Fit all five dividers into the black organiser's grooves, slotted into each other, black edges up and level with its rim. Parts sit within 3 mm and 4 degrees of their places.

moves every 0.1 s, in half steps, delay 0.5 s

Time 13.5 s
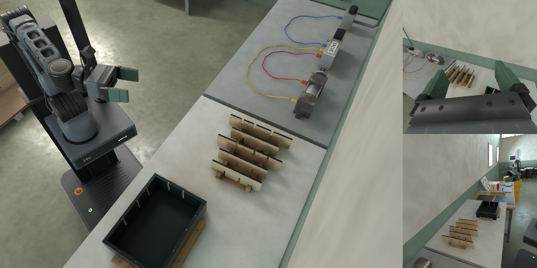C554 R452654401599507488489479403094e348654473

hold
R500496500
R500484500e500484500
R500468500e500466500
R500454500e500456500
R500446500e500456500
R500448500e500458500
R500458500e500460500
R500462500e500460500
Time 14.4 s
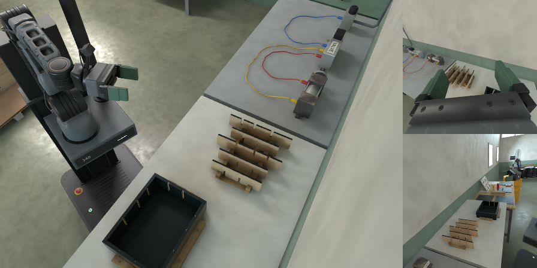C554 R452650402599507488489479403094e348650473

R500462500e500460500
R500462500e500460500
R500462500e500460500
R500468500e500460500
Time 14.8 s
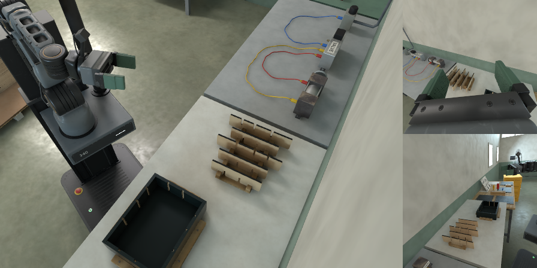C554 R452639402599507488489479403094e348641473

R500482500e500470500
hold
hold
hold
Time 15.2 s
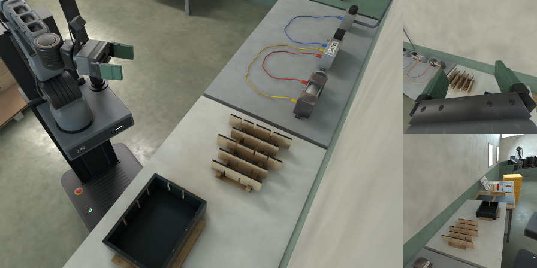C554 R452631402599507488489479403094e348632473

hold
hold
B505500502
B518500508
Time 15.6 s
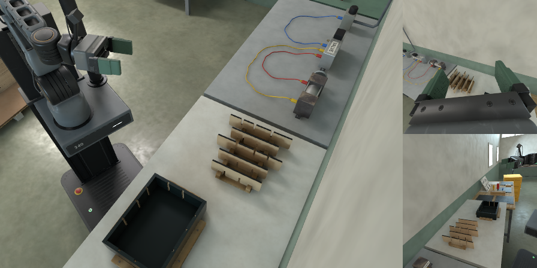C554 R452629402599507488489479403094e348628473

B534500515
B544501520
B547501521
B541501518
B528500511
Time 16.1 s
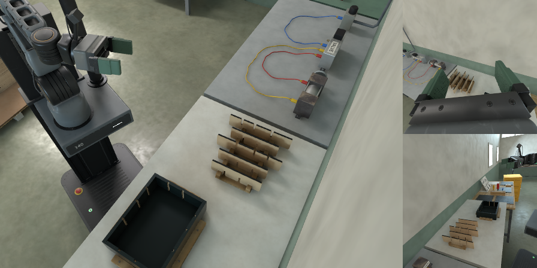C554 R453628401599507488489479403094e350628470

hold
hold
R498500505500500500500 B500500500
R510512502503498503500
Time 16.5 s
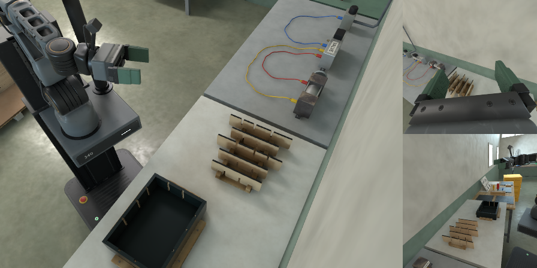C554 R469629392600507494495479402094e361628455

R523528503507494506500
R529540511510494509500
R538552516515494513488
R553568516520498520500
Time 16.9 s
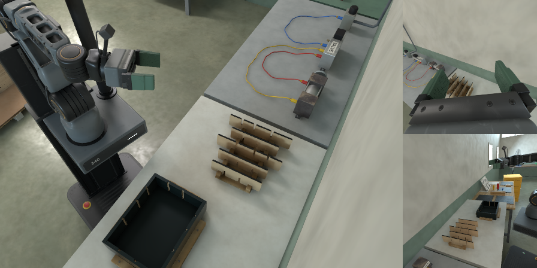C554 R472628390600507495497479402094e363628453

R561580519521500523477
R562584521519504524500
R564586520519508524468
R565588519518510525500
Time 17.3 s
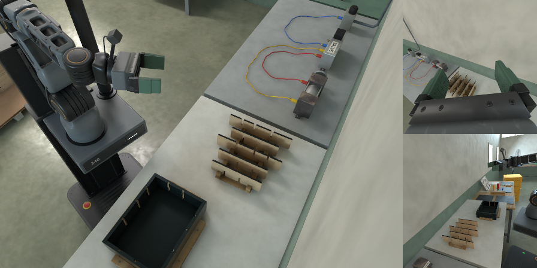C554 R478635391599512499501485401094e365626447

R564588520513510525475
R564586520510512524500
R563586518508512523481
R563586518506514519500
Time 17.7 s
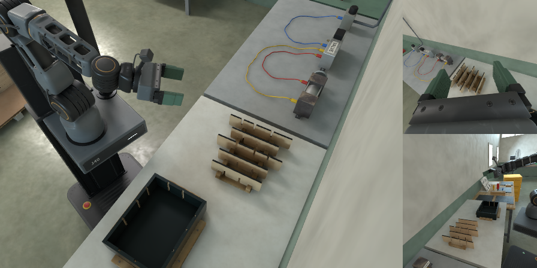C554 R491652395596528501501501400078e373622436

R563586518504516518500
R563586518501516517500
R562586516499518513500
R561586515499518512500
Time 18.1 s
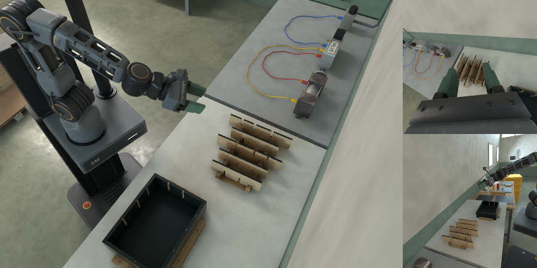C554 R505672400589545497491510401044e388620428

R562584516497518508500
R564584516495518504500
R563584514492518501500
R561584515491518500500
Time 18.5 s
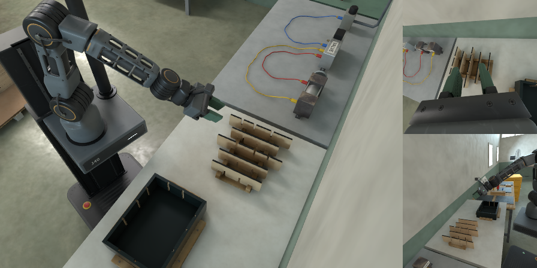C554 R519691404581557488479510403036e407623424

R559584515492518497500
R556584513493516494500
R551580511493512494500
R541570508495508498500
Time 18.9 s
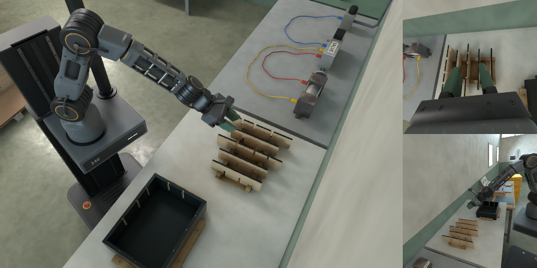C554 R532710407575561476465506406036e428631425

R529558507
R518544505
R510532502500500500500
R504516498
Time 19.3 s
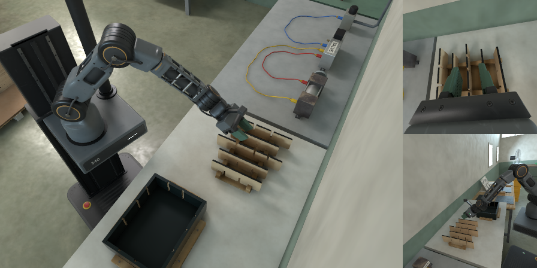C554 R545728411573558464454502411036e446646429

hold
hold
hold
R503512501
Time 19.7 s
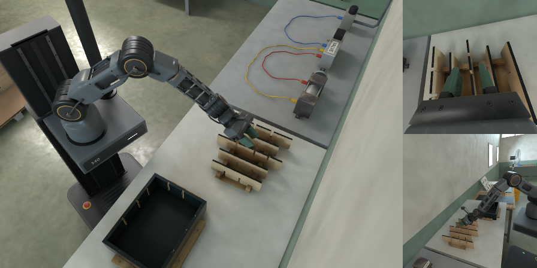C554 R550740412572557461452500412036e452654430

R503524503499500503484
R503536501
R503536501
R500530500
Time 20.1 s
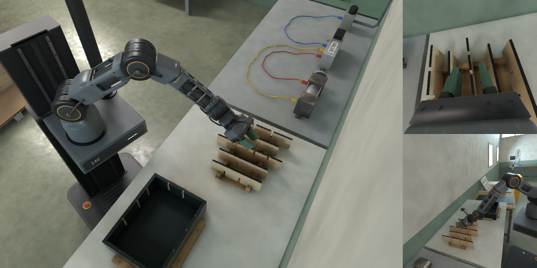C554 R551742412572557461452500412036e453655430

R500520500500500500469
R500512500
hold
R499502498
